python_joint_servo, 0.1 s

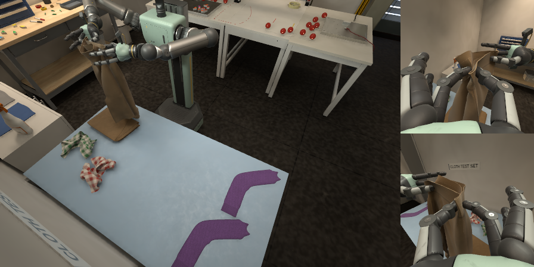R joints 141 42 -122 115 -8 -24 -142, 659 -25 1323, 82 58 0, 58 -82 0, 2, tips 0 -22 144, 23 78 145, 0 -3 143, -23 78 145. L joints 132 52 -126 89 17 32 -152, 684 127 1335, 43 -90 0, -90 -43 -1, 1, tips 0 21 144, 23 -78 145, 0 2 144, -23 -77 146. Torso joints 648. Base. Camera 1204 968 1824, -52 -30 -80, -49 87 0
right.servo_j([2.463, 0.739, -2.134, 2.006, -0.135, -0.424, -2.472])
right.gripper.move(0.002)
right.move_thumb(0.000, -0.022, 0.144)
right.move_index(0.023, 0.078, 0.145)
right.move_middle(0.000, -0.003, 0.143)
right.move_ring(-0.023, 0.078, 0.145)
left.servo_j([2.299, 0.901, -2.200, 1.548, 0.293, 0.554, -2.651])
left.gripper.move(0.001)
left.move_thumb(0.000, 0.021, 0.144)
left.move_index(0.023, -0.078, 0.145)
left.move_middle(0.000, 0.002, 0.144)
left.move_ring(-0.023, -0.077, 0.146)
torso.move(0.648)
base.move(0.000, 0.000, 0.000)

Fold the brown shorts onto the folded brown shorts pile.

right.servo_j([2.463, 0.740, -2.134, 2.007, -0.135, -0.423, -2.473])
right.gripper.move(0.000)
right.move_thumb(0.000, -0.008, 0.139)
right.move_middle(0.000, -0.020, 0.132)
left.gripper.move(0.000)
left.move_thumb(0.000, 0.006, 0.139)
left.move_index(0.023, -0.078, 0.146)
left.move_middle(0.000, 0.023, 0.132)
left.move_ring(-0.023, -0.078, 0.145)
